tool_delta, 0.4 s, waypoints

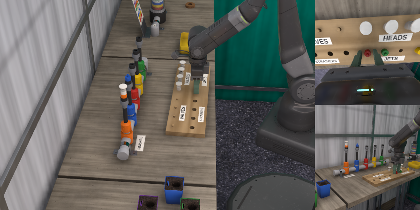R 140 1028 1399, 1 100 0, 10 0 99, 34. Base. Camera 1063, -1 62 78, 100 1 0

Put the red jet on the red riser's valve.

R500500500500501500480 B500500500
